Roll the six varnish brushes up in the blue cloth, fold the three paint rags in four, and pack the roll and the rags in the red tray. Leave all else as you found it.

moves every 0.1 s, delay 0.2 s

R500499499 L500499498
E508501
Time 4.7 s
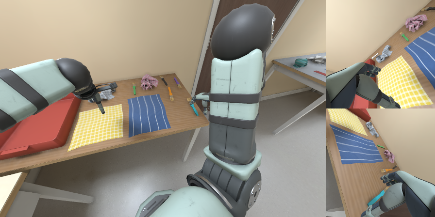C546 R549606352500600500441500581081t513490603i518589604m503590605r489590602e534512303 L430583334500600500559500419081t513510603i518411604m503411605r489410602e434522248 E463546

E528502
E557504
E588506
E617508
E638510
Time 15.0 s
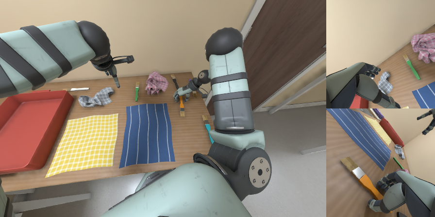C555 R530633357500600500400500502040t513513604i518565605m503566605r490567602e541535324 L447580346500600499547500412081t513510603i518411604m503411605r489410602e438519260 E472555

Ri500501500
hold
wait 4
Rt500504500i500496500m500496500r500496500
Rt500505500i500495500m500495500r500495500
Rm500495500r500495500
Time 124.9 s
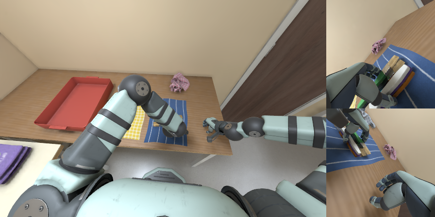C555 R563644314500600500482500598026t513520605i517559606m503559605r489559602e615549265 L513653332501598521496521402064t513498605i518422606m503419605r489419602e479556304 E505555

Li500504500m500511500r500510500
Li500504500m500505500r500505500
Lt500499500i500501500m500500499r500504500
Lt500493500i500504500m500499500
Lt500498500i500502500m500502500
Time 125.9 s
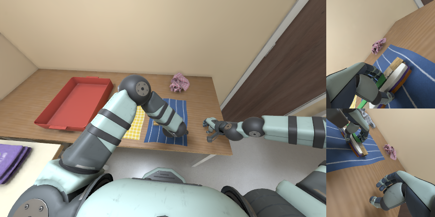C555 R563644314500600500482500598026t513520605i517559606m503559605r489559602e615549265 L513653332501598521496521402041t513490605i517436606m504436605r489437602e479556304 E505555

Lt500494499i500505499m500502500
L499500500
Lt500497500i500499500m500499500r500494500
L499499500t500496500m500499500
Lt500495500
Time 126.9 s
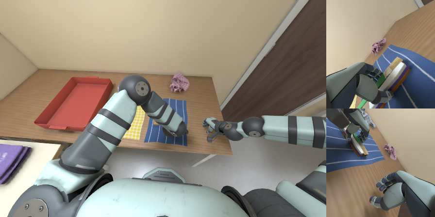C555 R563644314500600500482500598026t513520605i517559606m503559605r489559602e615549265 L513653333501598521496521402039t512487605i518435606m504436605r489436603e479557305 E505555

Lt500495500
L499500500t500494500i500503500
Li500503500m500502500
Li500504500
Lt501494499
hold
Li500504500
Lt500493499
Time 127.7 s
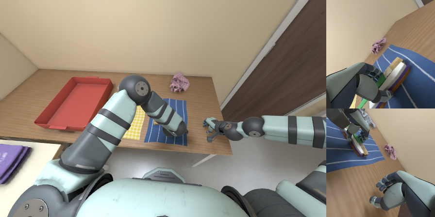C555 R563644314500600500482500598026t513520605i517559606m503559605r489559602e615549265 L513653333501598521496521402038t513486605i518435605m504436605r489436603e479557305 E505555

Li500505500m499502500
hold
hold
Lt500493498m500502499
hold
Lt501492499i500505499m501502499
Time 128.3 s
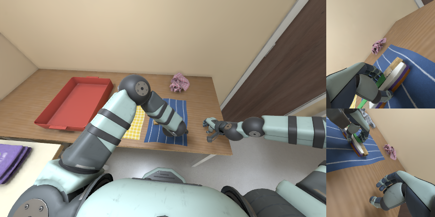C555 R563644314500600500482500598026t513520605i517559606m503559605r489559602e615549265 L513653333501598521496521402038t513486605i518435606m503436606r489436603e479557305 E505555

hold
Li499506499
hold
Lt500494499i499503499m500499500r500498500
Lt500498500i500498500m500495500r500494500
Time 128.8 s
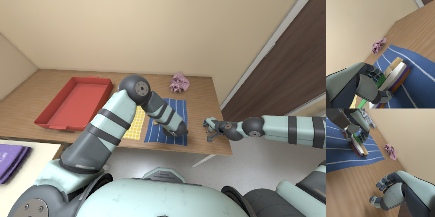C555 R563644314500600500482500598026t513520605i517559606m503559605r489559602e615549265 L513653333501598521496521402037t513486604i518436605m503436605r489436603e479557305 E505555

Lt500503500i500494500m500490500r500491500
Lt500507500i500490500m500488500r500490500
Lt500509500i500491500m500492500
Lt500508500m500497500
Li500498500
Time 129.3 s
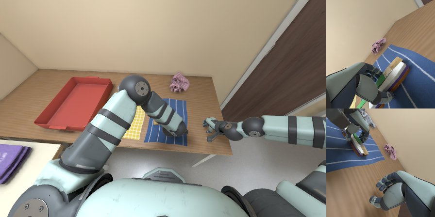C555 R563644314500600500482500598026t513520605i517559606m503559605r489559602e615549265 L512653333501598521496521402051t513490604i517428605m503425605r489426603e479557305 E505555

hold
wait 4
L499498499
L499493499
L499488499
L499487499
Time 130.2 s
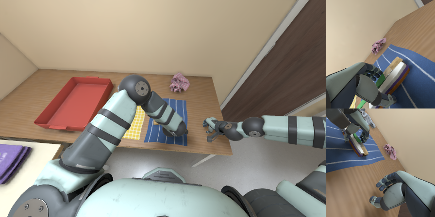C555 R563644314500600500482500598026t513520605i517559606m503559605r489559602e615549265 L513653333501598521496521402060t513496604i517424605m503424605r489424603e479556305 E505555

L499487499
L499487499
L499486499
L499487499
L499488499
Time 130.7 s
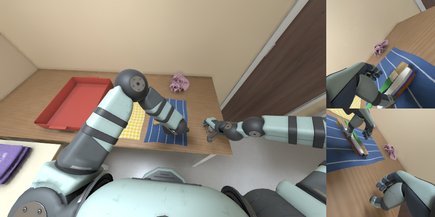C555 R563644314500600500482500598026t513520605i517559606m503559605r489559602e615549265 L513647333501598521496521402060t513496604i517424605m503424605r489424603e477551304 E505555

L499493499
L499497499
hold
hold
R495499497t500501500i500499500m500499500r500499500 L491500496499501500500t500498500i500502500m500502500r500501500
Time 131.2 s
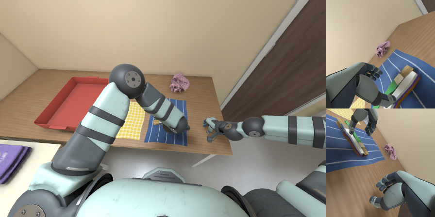C555 R563644314500600500482500598026t513520605i517559606m503559605r489559602e615549265 L513642333501598521496521402060t513496604i517424605m503424605r489424603e476547303 E505555

R492499496500501500500 L482499494t500494500i500505500m500506500r500505500
R489500495500502500500 L478499493498501500500t500491500i500509500m500509500r500508500
R488500495 L477499492498502500500t500489500i500510500m500510500r500510500
R487501494500502500500 L477499490498502500500t500489500i500511500m500511500r500511500e479496506
R486501493 L478499489497502500500t500499500i500502500m500502500r500507500
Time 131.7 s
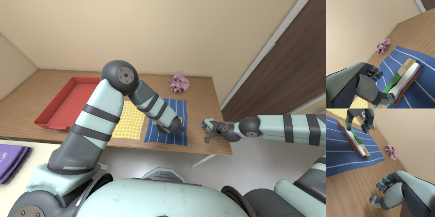C555 R559644312500600500484500599025t513521605i517558605m503558605r489558602e612548268 L505642331501598518494518402046t513490605i517431605m503431605r489430603e472545304 E505555

R484501493500502500500 L478500488497502500500t500496500i500503500m500501500r500507500
R483502493500502500500 L478499487497502500500t500501500m500501500r500502499
R482502493500502500500 L480499486497502501500t500496500i500505500m500505500r500503500
R482503492500502499500 L482499485497502501500t500496500i500504500m500505500r500502500
R481503491500502499500 L484500485497502500500i500502500m500501500
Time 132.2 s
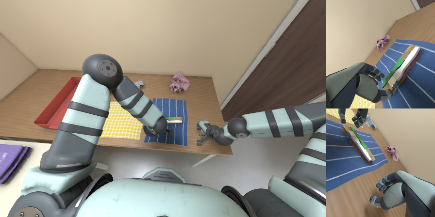C555 R552646309500600500488500599025t513521605i517558605m503558605r489558602e604546277 L494642324502599513490513401033t513483605i517439605m503438605r489440602e462543306 E505555

R480503491500503500500 L485501484497503500500t500493499i500504500m500501500
R479503492 L487503483497503500500t500499500i500501500
R479504492500503500500 L489505483497502501500m500502500
R480505491500503500500 L491508483497501501500
R480505491500503500500 L492511482497501500500
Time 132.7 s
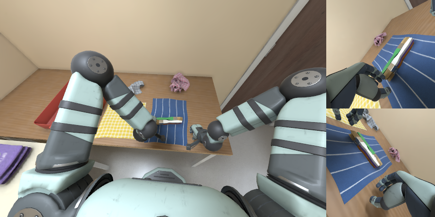C555 R541648305500600500491500600025t513521605i517558605m503558605r489558602e582542292 L486643316501600507485507401023t513478604i517443605m503441605r489442602e456541306 E505555

R480505492500503500500 L493513482497502500500
R480506492500503500500e450508505 L494513483497502501500
R481506492e459510502 L495513484498501501500
R484505493500502500500 L497511485498501500500
R491503495 L500506491499501500500
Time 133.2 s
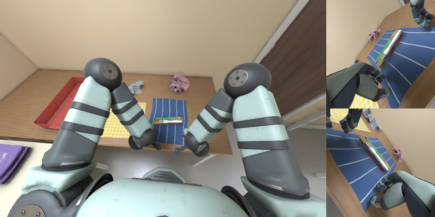C555 R531651302500600500496500600025t513521605i517558605m503558605r489558602e551544299 L482649307500600501483501402024t513479605i517443605m503443605r489442602e460546308 E505555

L500502496
hold
hold
hold
R500499499
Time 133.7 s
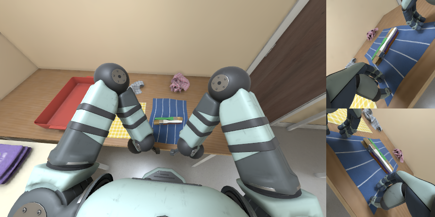C555 R527652300500600500498500600025t513521605i517558605m503558605r489558602e540546298 L482652304500600500481500402024t513479605i517443605m503443605r489442602e464550308 E505555

R501499499 L501499498
hold
L501500498
hold
hold
R500502499 L500501499
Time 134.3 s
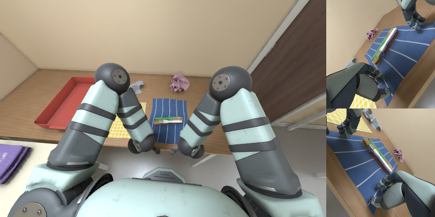C555 R528652301500600500498500600025t513521605i517558605m503558605r489558602e541546298 L482652304500600500482500402024t513479605i517443605m503443605r489442602e465550308 E505555

R500504500 L500503499
R499505500 L500505500
R499505500 L501505500e493507504
R499505500 L500504500
R500504500 L500504499
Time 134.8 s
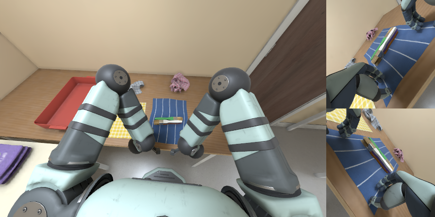C555 R528653301500600500498500600025t513521605i517558605m503558605r489558602e541547299 L482653304500600500481500402024t513479605i517443605m503443605r489442602e465551309 E505555

hold
R500500499
L500499499
hold
hold
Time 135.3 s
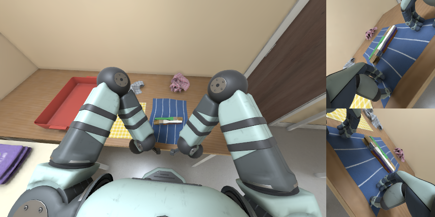C555 R528655301500600500498500600025t513521605i517558605m503558605r489558602e542549300 L482655305500600500481500402024t513479605i517443605m503443605r489442602e464554309 E505555

R500500499
R500501499 L500501499
R500501498
R500501498 L500502498
R500502498 L500502498
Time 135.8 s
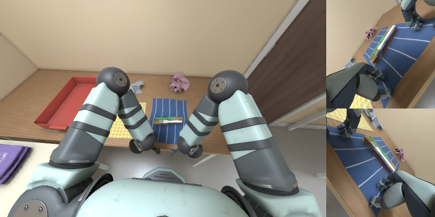C555 R528656302500600500498500600024t513521605i517558605m503558605r489558602e542550300 L482656305500600500482500402024t513479605i517443605m503443605r489442602e463554310 E505555

L501502498
R500502498500500500500
hold
hold
hold
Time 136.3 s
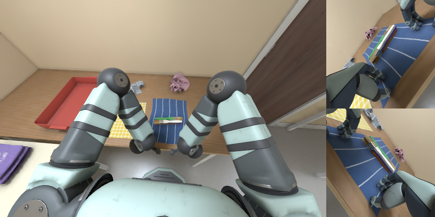C555 R528656302500600501498499600024t513521604i517558605m503558605r489558602e541550300 L482656305500600500481500402023t512478604i517442605m503443605r489442602e464555310 E505555

R500502499t500503500i500496500m500496500r500496500 L500501499t501497500i500504500m500504500r500504500
R500502500t500505500i500495500m500495500r500495500 L500501500t501496500i500505500m500505500r500506500
R500501501i500494500m500495500r500495500 L500502501t500495500i500506500m500505500
Rt500505500i500494500m500495500r500495500 L500502502i500506500m500505500r500506500
R500502501t500504500i500494500m500495500r500495500 L500501501t500495500i500506500m500505500r500506500
R500502501t500505500i500493500m500495500r500495500 L500501501t500495500i500506500m500505500r500506500
